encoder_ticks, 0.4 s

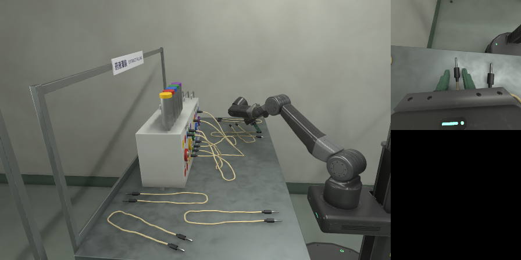R joints 49 71 29 -30 98 121, 377 -624 26, -56 -10 -82, -18 98 0, 30. Torso joints 341. Base. Camera 547 1106 686, 14 -92 -36, -99 -13 -5
2609,2853,2376,1712,3166,3423,30,341,0,0,2048

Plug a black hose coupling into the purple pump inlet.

2608,2860,2381,1705,3159,3429,0,341,0,0,2048
